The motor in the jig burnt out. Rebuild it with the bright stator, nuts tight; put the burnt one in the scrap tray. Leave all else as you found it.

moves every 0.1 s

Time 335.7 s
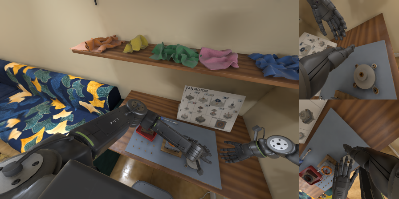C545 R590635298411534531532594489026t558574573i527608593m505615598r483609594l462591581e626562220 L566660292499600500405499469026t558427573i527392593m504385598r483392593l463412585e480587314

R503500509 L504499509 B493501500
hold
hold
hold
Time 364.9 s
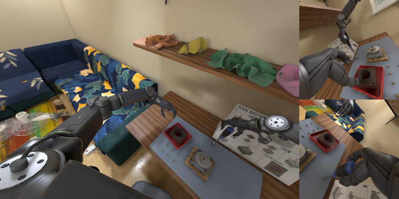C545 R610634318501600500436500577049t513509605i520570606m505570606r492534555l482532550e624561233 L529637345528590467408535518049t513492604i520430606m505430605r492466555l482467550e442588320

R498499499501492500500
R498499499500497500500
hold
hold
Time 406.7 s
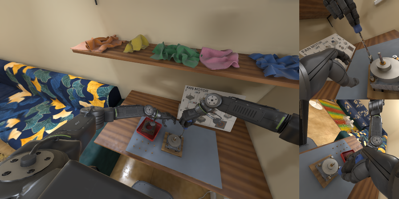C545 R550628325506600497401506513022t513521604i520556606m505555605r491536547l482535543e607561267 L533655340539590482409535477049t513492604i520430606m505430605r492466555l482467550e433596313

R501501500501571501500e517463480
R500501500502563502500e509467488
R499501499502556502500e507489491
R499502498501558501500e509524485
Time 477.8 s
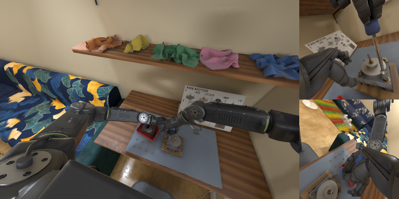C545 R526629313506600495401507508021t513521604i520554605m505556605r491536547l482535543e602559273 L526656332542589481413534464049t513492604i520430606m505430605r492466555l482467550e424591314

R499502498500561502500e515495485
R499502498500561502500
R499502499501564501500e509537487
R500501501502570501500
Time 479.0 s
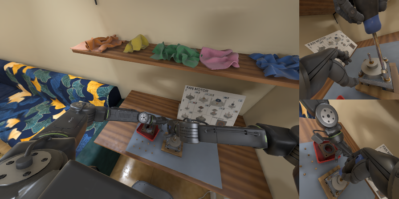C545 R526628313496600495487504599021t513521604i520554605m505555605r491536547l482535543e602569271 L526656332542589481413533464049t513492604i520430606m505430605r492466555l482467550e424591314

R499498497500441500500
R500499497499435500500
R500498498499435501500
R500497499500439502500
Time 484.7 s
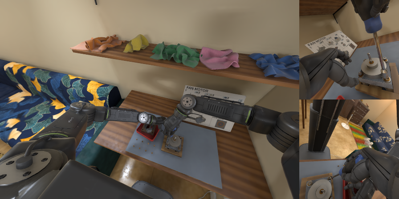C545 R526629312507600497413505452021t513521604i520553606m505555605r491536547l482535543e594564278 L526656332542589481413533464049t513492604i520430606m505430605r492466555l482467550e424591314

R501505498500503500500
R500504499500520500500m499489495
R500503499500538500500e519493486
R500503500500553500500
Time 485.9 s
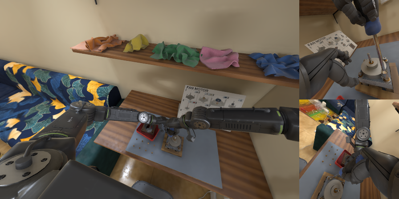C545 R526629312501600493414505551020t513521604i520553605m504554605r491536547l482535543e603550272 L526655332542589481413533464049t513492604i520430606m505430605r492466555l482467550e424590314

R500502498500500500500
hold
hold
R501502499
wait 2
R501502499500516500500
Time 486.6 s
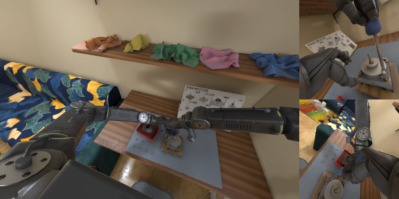C545 R526629312501600493414505551020t513522604i520553605m504554605r491536547l482535543e603550272 L526655332542589481413533464049t513492604i520430606m505430605r492466555l482467550e424590314

R500503499500531500500
R500502500501544500500
R500502501501546500500
R501502501502535501500
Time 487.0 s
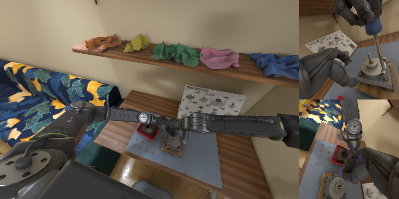C545 R526629312499600492440506579020t512522604i520553605m504555605r491536547l482535543e605556270 L526655332542589481413533464049t513492604i520430606m505430605r492466555l482467550e424590314

R501502501501521501500
R501502500501509500500
hold
hold
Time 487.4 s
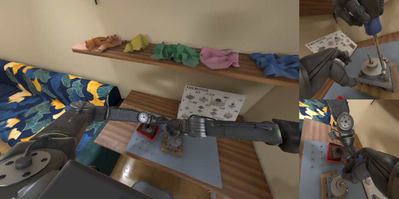C545 R526629313497600493455505589020t512522604i520553605m504555605r491536547l482535543e605560269 L526655332542589481413533464049t513492604i520430606m505430605r492466555l482467550e424590314

hold
R500502500501515500500t500521493m501490496
R501502500501531500500
R501502500501544500500e485522511
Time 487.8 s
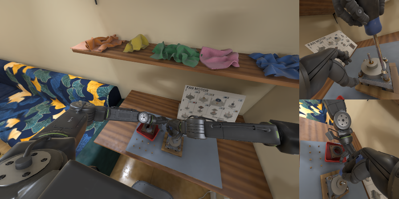C545 R526629313496600493466505594020t512522604i520553605m505555605r491536547l482535543e605562270 L526655332542589481413533464049t513492604i520430606m505430605r492466555l482467550e424590314

R501501500501546500500e478512518
R500501500501535500500
hold
hold
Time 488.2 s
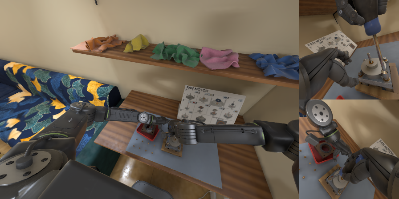C545 R526629313494600496507505600020t512522604i520553605m505555605r491536547l482535543e600566274 L526655332542589481413533464049t513492604i520430606m505430605r492466555l482467550e425591314

hold
hold
hold
R500498499500490499500e506492497
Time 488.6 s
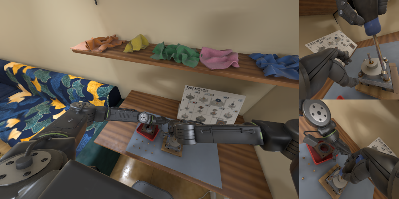C545 R526629313494600496508504600020t512521604i520553605m505555605r491536547l482535543e599566274 L526655332542589481413533464049t513492604i520430606m505430605r492466555l482467550e424591314

R500495499500479499500t502521493m499490496
R500494498500471500500
R500495498500467500500e515480489
R500497497500457500500e514476489
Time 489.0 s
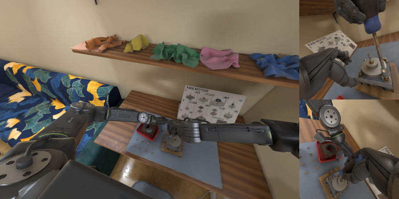C545 R526628313496600494482505598020t512522604i520553605m504555605r491536547l482535543e602562272 L526656332542589481413533464049t513492604i520430606m505430605r492466555l482467550e424591314

R500499497500446500500e508465493
R500498497500443501500
R500497498500447502500
R500497500500453501500e487463509
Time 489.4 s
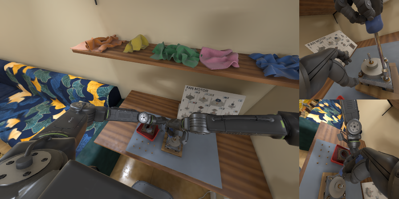C545 R526629311501600492430506571020t512522604i520553605m504555605r491536547l482535543e603550271 L526655332542589481413533464049t513492604i520430606m505430605r492466555l482467550e424591314

R500497502501455501500e493495506
R500498501501454501500e500526502
R500498498500450501500
R501499496499443501500
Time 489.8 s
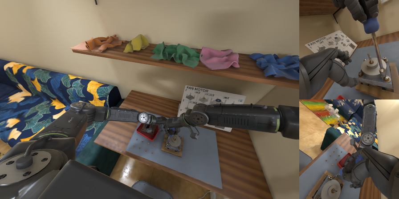C545 R527629312505600493404507527020t512522604i520553605m504555605r491536547l482535543e602552272 L526656332542589481413533464049t513492604i520430606m505430605r492466555l482467550e424591314

R500498496499438502500
R499499497499442502500e476524519
R499498498499451502500e474510520
R499499498500469501500
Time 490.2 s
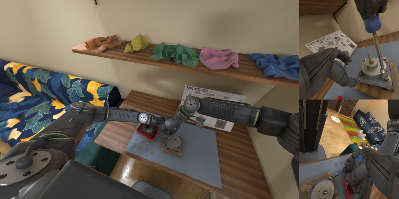C545 R527628312507600496407505465020t512522604i520553606m504555605r491536547l482535543e597561277 L526656332542589481413533464049t513492604i520430606m505430605r492466555l482467550e424591313

R500499498500484500500
hold
hold
hold
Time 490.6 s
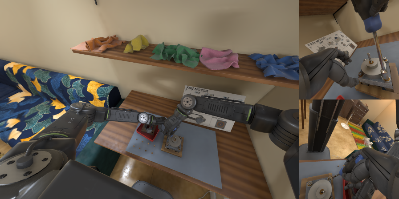C545 R527629311507600497412504452020t512522604i520553606m504555605r491536547l482535543e594561279 L526656332542589481413533464049t513492604i520430606m505430605r492466555l482467550e424591313

hold
R500501499500500499500
R500502499
R500504499
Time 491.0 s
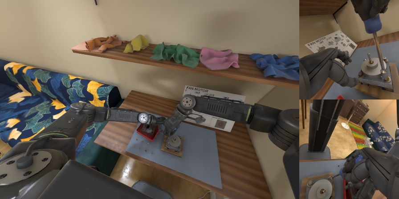C545 R527629311508600497412505452020t512522604i520553606m504555605r491536547l482535543e594561279 L526656332542589481413533464049t513492604i520430606m505430605r492466555l482467550e424591313

R500505499500500499500
R500504498
hold
hold
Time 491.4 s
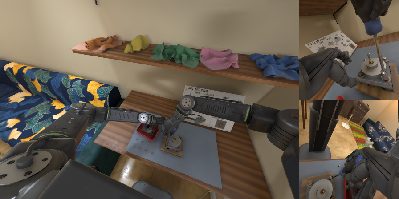C545 R527630312508600497413506452020t512522604i520553605m504555605r491536547l482535543e593562279 L526656332542589481413533464049t513492604i520430606m505430605r492466555l482467550e424591314

hold
R500503500500524500500e513496491
R500502500500544500500
R500502499500544501500
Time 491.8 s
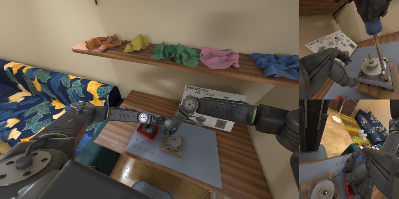C545 R526629312508600495403507477020t512522604i520553605m504555605r491536547l482535543e596559277 L526655332542589481413534463049t513492604i520430606m505430605r492466555l482467550e425590314

hold
hold
hold
hold
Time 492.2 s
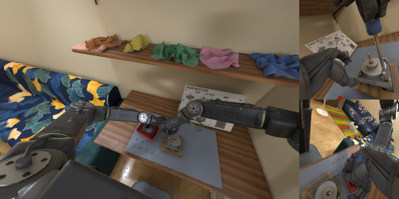C545 R526629312506600494400505493020t512522604i520553605m504555605r491536547l482535543e600558275 L526655332542589481413533464049t513492604i520430606m505430605r492466555l482467550e424590314

hold
R500502499500521499500e505488496
R500502500500541499500
R500502500500544500500e505467495
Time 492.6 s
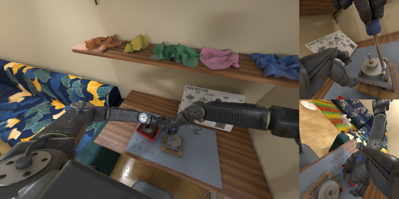C545 R526629312506600492402507518020t512522604i520553606m504555605r491536547l482535543e601555274 L526655332542589481413533464049t513492604i520430606m505430605r492466555l482467550e424591314

R500502499501530501500
hold
R500502499500505501500
hold
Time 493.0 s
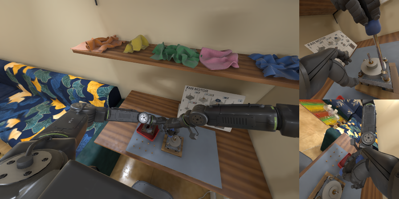C545 R526630312503600492407506535020t512522604i520553605m504555605r491536547l482535543e601549273 L526656332542589481413533464049t513492604i520430606m505430605r492466555l482467550e424591314

hold
hold
R501502499501514499500
R501502499500528499500e498490500
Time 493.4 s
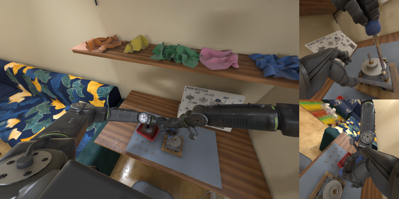C545 R526630312503600492409506542020t512522604i520553605m504555605r491536547l482535543e601548274 L526656332542589481413533464049t513492604i520430606m505430605r492466555l482467550e424591314

R500502498500538500500e508511493
R500502499501535501500
R501502501502524501500
R501502501
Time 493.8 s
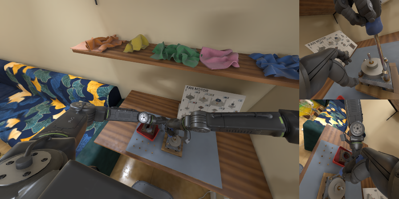C545 R526629312499600491429506570020t512522604i520553605m504555605r491536547l482535543e603551271 L526655332542589481413533464049t513492604i520430606m505430605r492466555l482467550e424591314

hold
R499502500500502500500
hold
hold
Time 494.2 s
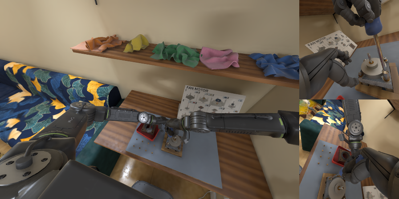C545 R526629312499600491431506572020t512521604i520552605m504555605r491536547l482535543e604552271 L526655332542589481413533464049t513492604i520430606m505430605r492466555l482467550e424591314

R501502499500524500500
R501502500501544500500
R501501500502544500500
R501501501502529501500
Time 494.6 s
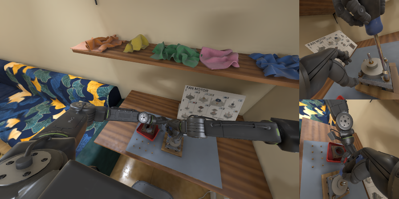C545 R526629313496600492461506592020t512522604i520553605m504555605r491536547l482535543e605559270 L526655332542589481413533464049t513492604i520430606m505430605r492466555l482467550e424591314

hold
hold
hold
hold
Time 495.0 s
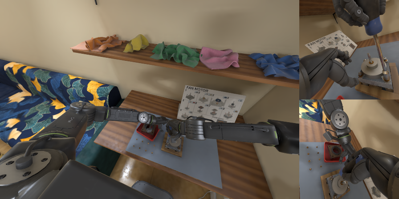C545 R526629313495600493467505594020t512521604i520552605m504555605r491536547l482535543e604561270 L526655332542589481413533464049t513492604i520430606m505430605r492466555l482467550e424591314

R501502500500524499500e491512507
R501502500500543499500e482516515
R501501500501542500500
R500501499502527500500e487507511
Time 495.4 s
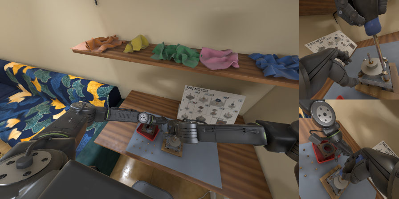C545 R526630313493600495503505600020t512522604i520552605m504555605r491536547l482535543e601565273 L526656332542589481413533464049t513492604i520430606m505430605r492466555l482467550e424591314

hold
R501501499
hold
hold
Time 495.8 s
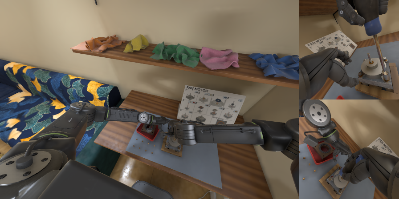C545 R526629313493600496509505600020t512521604i520552605m504555605r491536547l482535543e599565275 L526655332542589481413533464049t513492604i520430606m505430605r492466555l482467550e424591314

R500498499500489500500
R500495499500479499500
R500494499500471500500
R500495498500467500500e513481490
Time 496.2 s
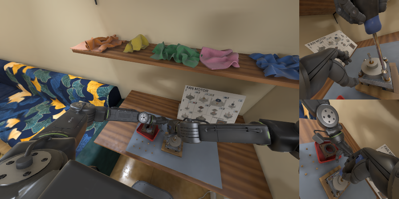C545 R526629313494600494487505599020t512522604i520553605m504555605r491536547l482535543e601563272 L526655332542589481413533464049t513492604i520430606m505430605r492466555l482467550e424591314

R500497497500456500500e513474490
R500498496499446500500
R500498497499443501500
R500497498500446501500
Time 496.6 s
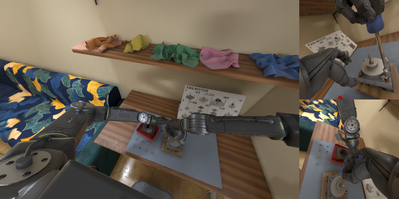C545 R526629311500600490435507576020t512522604i520553605m504555605r491536547l482535543e604553271 L526655332542589481413533464049t513492604i520430606m505430605r492466555l482467550e424591314

R501497501501450501500e489471508
R501497502501451501500e496503504
R500498501501449501500
R500498498500444502500
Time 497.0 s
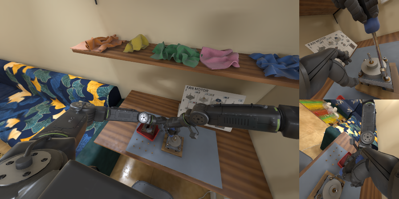C545 R527628312505600492405508530020t512522604i520553605m504555605r491536547l482535543e602550272 L526655332542589481413533464049t513492604i520430606m505430605r492466555l482467550e424590314

R500498497499438502500
R500498496499438502500e478529518
R499499497499444502500e474518520
R499498498499458501500
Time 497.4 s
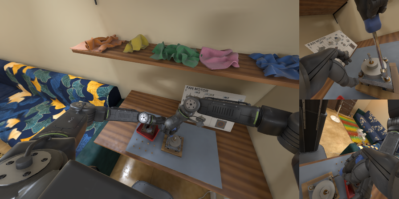C545 R527628311507600495406505466020t512522604i520553605m504555605r491536547l482535543e597560276 L526656332542589481413533464049t513492604i520430606m505430605r492466555l482467550e424591314

R499499498500475500500
R500499498
hold
hold
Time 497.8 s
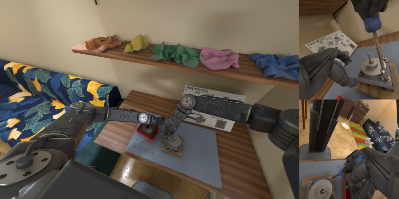C545 R527628311508600497413506452020t512522604i520553605m504555605r491536547l482535543e594562279 L526656332542589481413533464049t513492604i520430606m505430605r492466555l482467550e424591314

hold
R500501498
R500503498
R500505498
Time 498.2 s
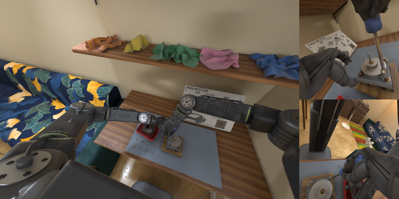C545 R527629311508600497413506452020t512522604i520553605m504555605r491536547l482535543e594562279 L526656332542589481413533464049t513492604i520430606m505430605r492466555l482467550e424591313

R500505498
hold
R500503498
hold
hold
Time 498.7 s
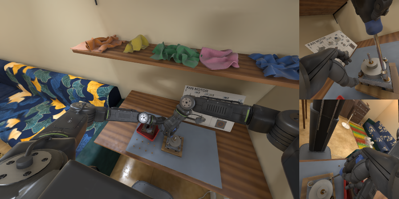C545 R527630311508600497413506452020t512522604i520552605m504555605r491536547l482535543e594562279 L526656332542589481413533464049t513492604i520430606m505430605r492466555l482467550e424591314

R500503500500524500500
R500502500500544500500e523491483
R500502499500544501500
hold
